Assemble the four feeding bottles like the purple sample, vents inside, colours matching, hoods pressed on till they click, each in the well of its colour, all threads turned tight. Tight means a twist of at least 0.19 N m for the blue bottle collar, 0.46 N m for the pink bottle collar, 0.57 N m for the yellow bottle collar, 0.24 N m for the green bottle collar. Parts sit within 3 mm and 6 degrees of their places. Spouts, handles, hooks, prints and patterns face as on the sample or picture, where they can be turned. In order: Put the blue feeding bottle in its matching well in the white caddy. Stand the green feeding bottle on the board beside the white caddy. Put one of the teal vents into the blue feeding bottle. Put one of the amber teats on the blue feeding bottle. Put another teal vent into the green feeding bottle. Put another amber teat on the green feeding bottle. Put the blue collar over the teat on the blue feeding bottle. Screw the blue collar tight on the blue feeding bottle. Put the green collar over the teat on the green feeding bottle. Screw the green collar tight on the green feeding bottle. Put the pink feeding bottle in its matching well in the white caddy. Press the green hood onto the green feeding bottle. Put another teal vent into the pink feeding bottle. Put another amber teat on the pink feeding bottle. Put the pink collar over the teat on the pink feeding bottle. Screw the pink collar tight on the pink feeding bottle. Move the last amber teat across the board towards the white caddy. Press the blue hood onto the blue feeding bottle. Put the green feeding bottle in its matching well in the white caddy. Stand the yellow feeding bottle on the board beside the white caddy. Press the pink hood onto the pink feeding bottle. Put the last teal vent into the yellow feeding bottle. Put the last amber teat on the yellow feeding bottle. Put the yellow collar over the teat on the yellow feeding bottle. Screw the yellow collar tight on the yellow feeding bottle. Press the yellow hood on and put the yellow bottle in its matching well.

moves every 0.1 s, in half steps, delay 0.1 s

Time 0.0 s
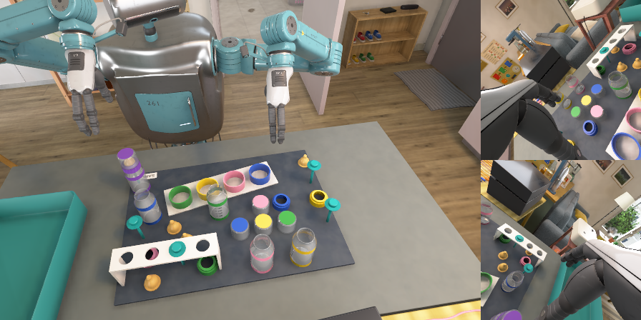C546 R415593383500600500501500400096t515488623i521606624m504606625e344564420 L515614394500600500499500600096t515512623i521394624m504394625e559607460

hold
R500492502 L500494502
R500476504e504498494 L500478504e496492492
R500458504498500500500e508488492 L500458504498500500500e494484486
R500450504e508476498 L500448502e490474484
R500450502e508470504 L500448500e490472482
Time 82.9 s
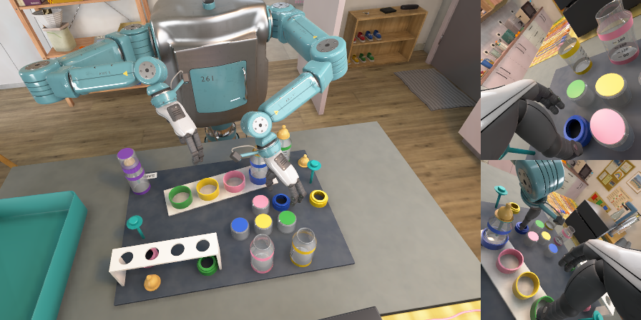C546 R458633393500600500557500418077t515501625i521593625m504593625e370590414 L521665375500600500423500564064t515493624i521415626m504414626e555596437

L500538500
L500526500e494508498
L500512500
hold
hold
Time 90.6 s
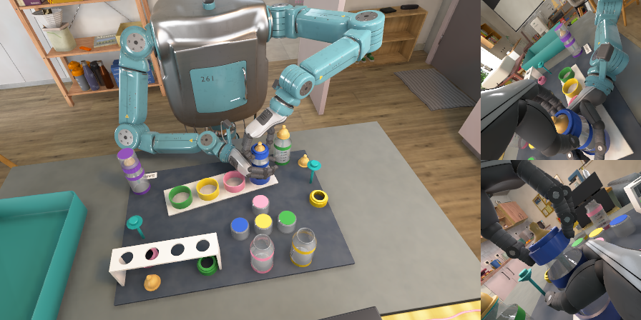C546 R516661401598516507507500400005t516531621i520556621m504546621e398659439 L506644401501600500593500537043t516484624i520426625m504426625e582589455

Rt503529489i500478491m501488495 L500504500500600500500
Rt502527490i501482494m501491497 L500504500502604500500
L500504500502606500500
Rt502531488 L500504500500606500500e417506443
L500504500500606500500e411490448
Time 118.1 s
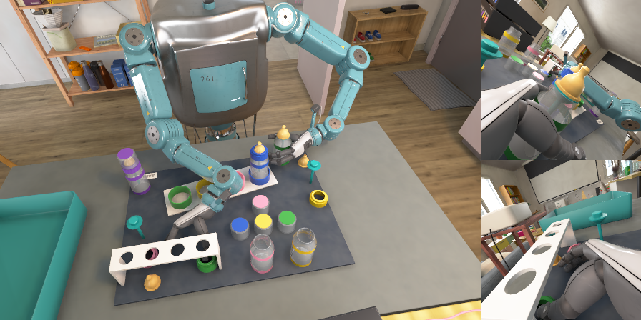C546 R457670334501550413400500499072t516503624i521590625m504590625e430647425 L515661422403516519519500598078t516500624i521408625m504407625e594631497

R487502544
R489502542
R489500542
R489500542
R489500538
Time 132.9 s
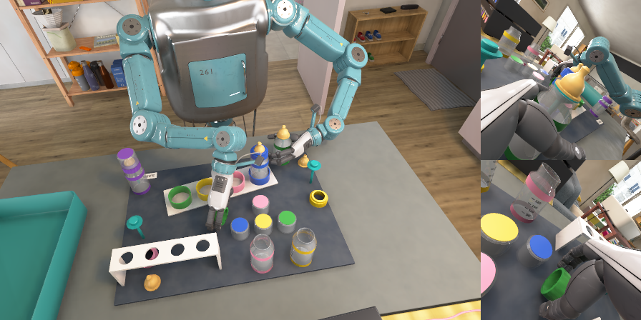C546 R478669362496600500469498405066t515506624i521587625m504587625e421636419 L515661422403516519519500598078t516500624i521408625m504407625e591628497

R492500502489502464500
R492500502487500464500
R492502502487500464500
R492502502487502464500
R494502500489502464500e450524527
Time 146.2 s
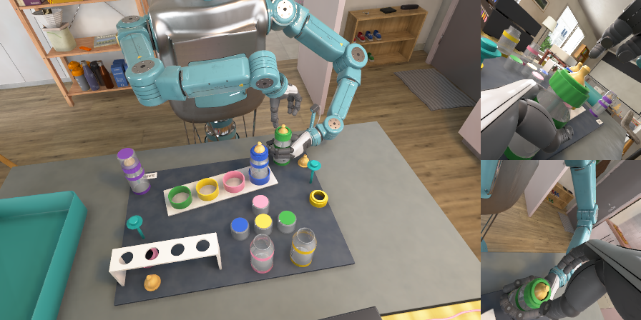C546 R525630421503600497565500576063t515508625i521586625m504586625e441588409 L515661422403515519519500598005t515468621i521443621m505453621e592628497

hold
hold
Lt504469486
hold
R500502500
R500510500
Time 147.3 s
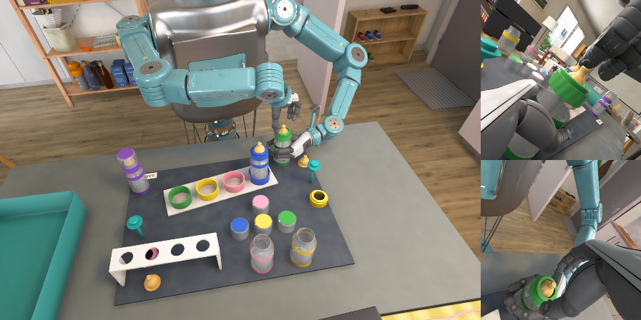C546 R525638421500600500563500577063t515508625i521586625m504586625e442593410 L515661422403516519519500598004t516467620i521443621m505453621e591628497

R500536500
R500524500e502506500
R500512500
hold
R500500500
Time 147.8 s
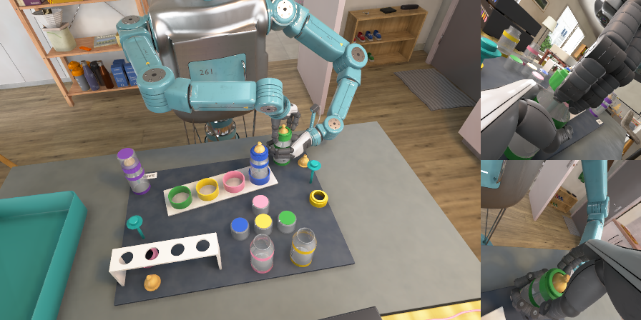C546 R525645421500600500563500577063t515508625i521586625m504586625e442596410 L515661422403515519519500598004t516467620i521443621m505453621e591628497

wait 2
Rt500505500i501495500m500495500
hold
Ri500495500m500495500
Rt500504500i500495500m500495500
Rt500504500i500495500m500495500
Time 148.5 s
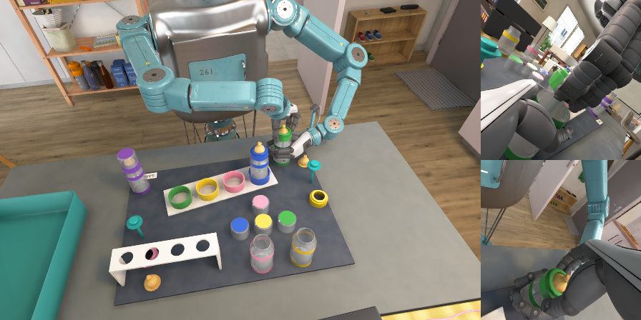C546 R525645421500600500563500577052t515513625i521580625m504580625e442596410 L515661422403516519519500598004t516467620i521443621m505453621e591628497

Ri500495500m500495500
Rt500499500i500495500m500495500
Ri500501500m500496500
Rt500508499i500496500m500499500
Rt502525496i499487498m500495499
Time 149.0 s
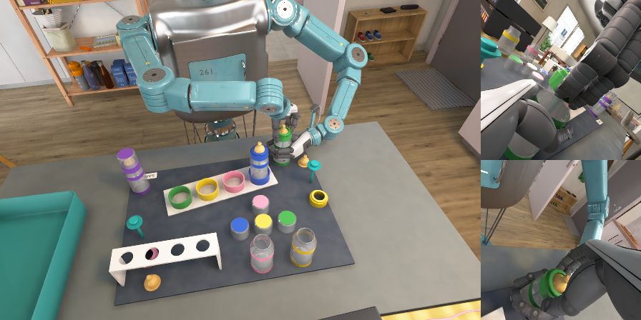C546 R525645421500600500563500577048t515513625i521576625m504575625e442596410 L515661422403515519519500598004t516467620i521443621m505453621e591628497

Rt503538490i499478494m500490497
Rt503539488i499476493m500488496
R500500500500524500500t503540487i499473492m500485495
R502500500500566502500
R502500498500590500500e448446477
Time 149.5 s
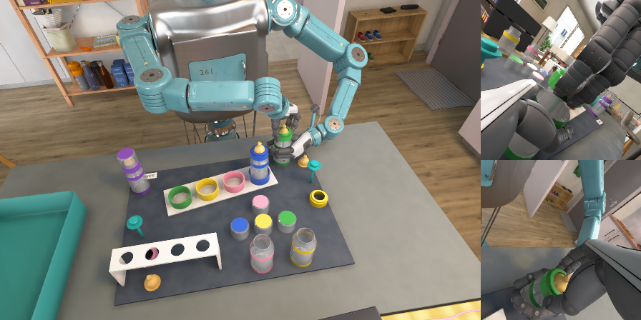C546 R525645421499600499578501562043t515517624i521575625m504575625e438594408 L515661422403515519519500598004t516467620i521443621m505453621e591628497

R502500500500588498500t504539487
R502500500500580498500
R500502500502576498500
R500502500502574500500e504474504
R500502500502574500500e504524498
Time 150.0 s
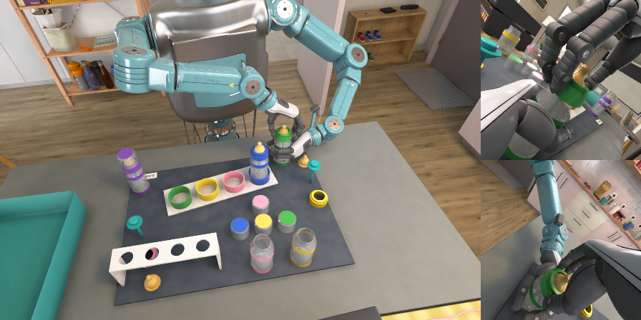C546 R525645421499600499600500495043t515517624i521575625m504575625e433579407 L515661422403515520520500598004t516467620i521443621m505453621e591629497

R502502498502582500500e516552500
R502502496500596500500 Lt504470487m499505498
R502502496500608500500e558548521
R502502498498614500500e575566533
R500502498500616500500 Lm501503500
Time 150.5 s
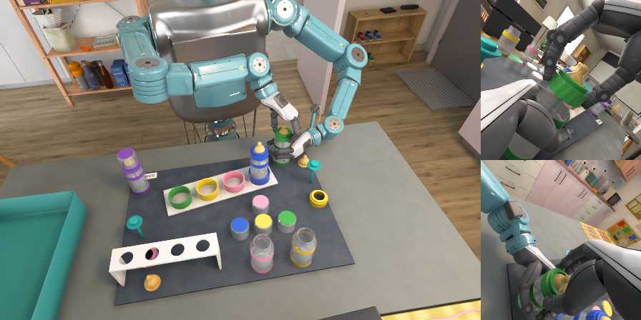C546 R526646420500600500561500421043t514517624i521574625m504575625e443592410 L515661422403515519520500598004t516467620i521443621m504453621e591629497

R498502498500616500500e589522552
R498502500500598502500
R498502500500556502500 Lm500507496
hold
hold
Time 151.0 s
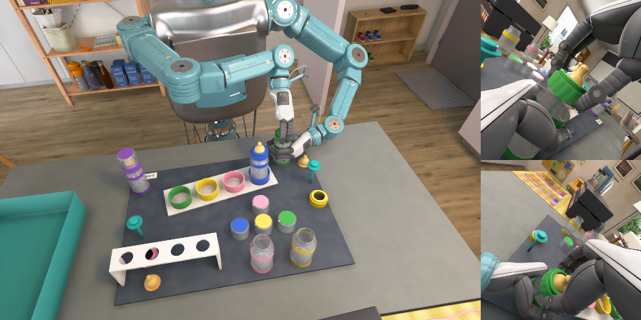C546 R525646420500600500500500400043t514517624i521574625m504575625e457596418 L515661422403515520520500598004t516467620i521443621m503453621e592629497

Lm501504499
Rt504534490i499478494m501487497
Rt501515498i500490499m500495499
Rt500499500i500501500m500501500 Lt503470487m501506497
Rt500499500i500501500
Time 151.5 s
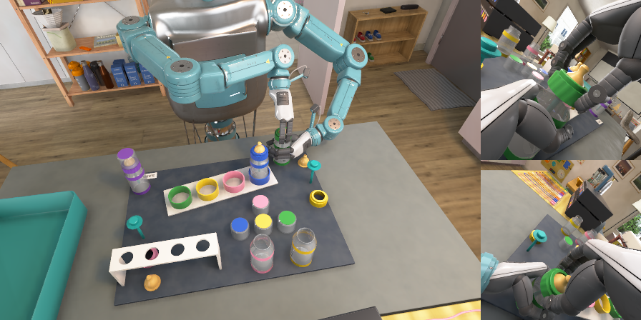C546 R525646420500600500500500400045t514515625i521575626m504576625e457596418 L515661422403515519519500598005t516467620i521443621m504452622e592629497

Rt500499500i500502500m500502500
Rt500499500i500502500m500502500
Rt500496500i500504500m500504500
Rt501492499i500509500m500509500
Rt501494500i500507500m500507500
Rt501498500i500504500m500503500
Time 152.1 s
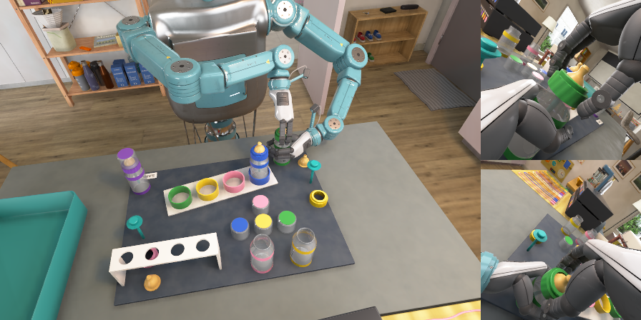C546 R525646420500600500500500400061t515508624i521584626m504584625e457596418 L515661422403515519519500598005t516467620i521443621m504452622e592629497

R500500500500498500500
R502500500500464500500t500502500e478486482
R502500500500422500500
R498500502500396500500e419502449
R498500502500390500500
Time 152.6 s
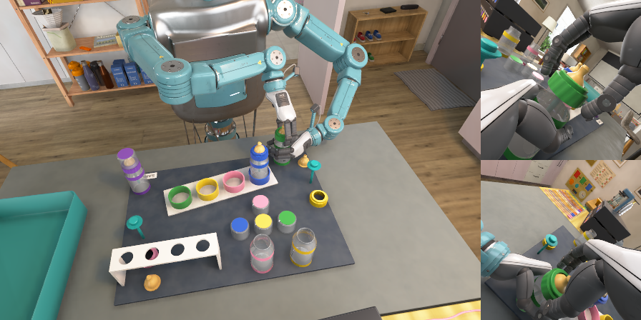C546 R526646420499600500544500410061t515509624i521585625m504584625e448594412 L515661422403516519519500598005t516467620i521443621m504452622e592628497

R500498502500390500500
R500498502502390500500
R500500502502396498500
R500500500502402498500
R500498500500406498500
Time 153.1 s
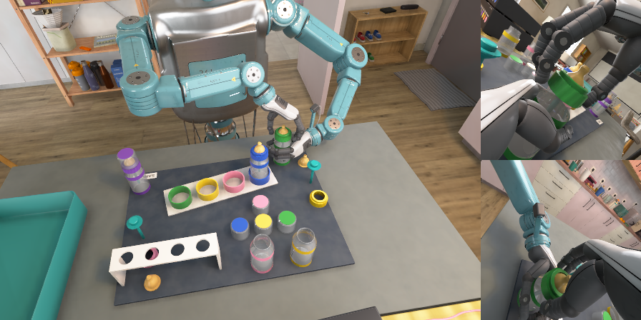C546 R525646421499600500599501484061t515509624i521585625m504584625e431596406 L515661422403516519519500598005t516467620i521443621m504452622e592629497

R500498500500410498500
R498500500500412500500
R498500500500408500500 Lt502470487
R498500502500402500500e558518523
R498502502500396500500e581496533
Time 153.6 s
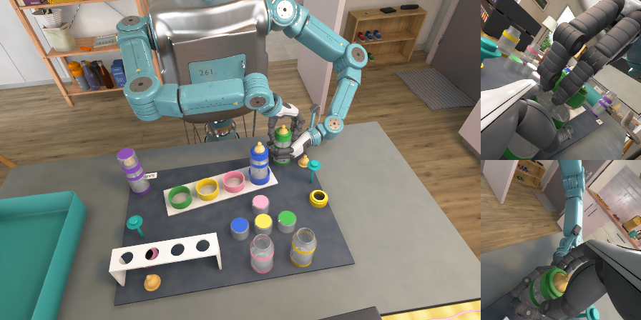C546 R525646421500600500578500562061t515509624i521585625m504584625e437601408 L515661422403516519519500598004t515467620i521443621m504452622e592629497

R498500500500392500500
R500498500500420500500 L500500500
R500500502500462500500 Lm501507496
hold
hold
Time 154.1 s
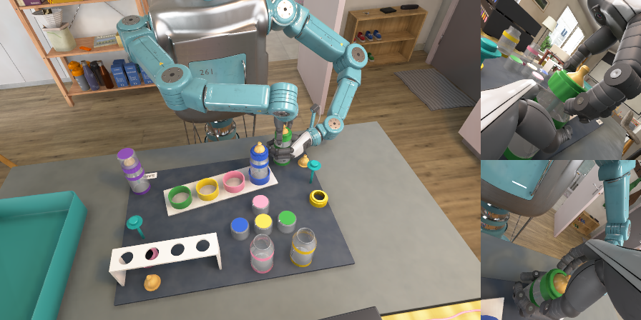C546 R525646421500600500534500594061t515509624i521585625m504584625e453599416 L515661422403516519519500598004t515467620i521443621m504453621e591628497

hold
hold
hold
R500500498
hold
hold
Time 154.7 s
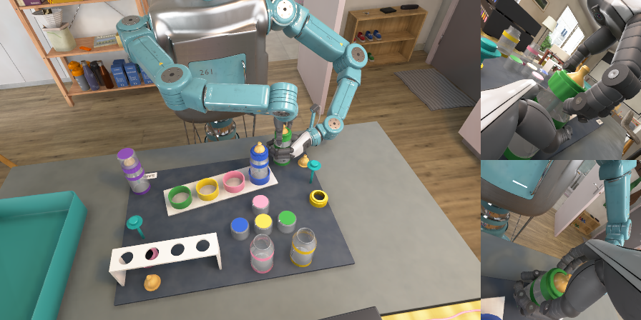C546 R525646421500600500534500594060t515509624i521585625m504584625e453599416 L515661422403516519519500598004t515467620i521443621m505453621e591628497

Rt500501500i500499500m500499500
Rt500505500i500495500m500495500
hold
Rt500505500i500495500m500495500
Rt500504500i500495500m500495500
Rt500499500i500495500m500495500
Rt500499500i500495500m500495500
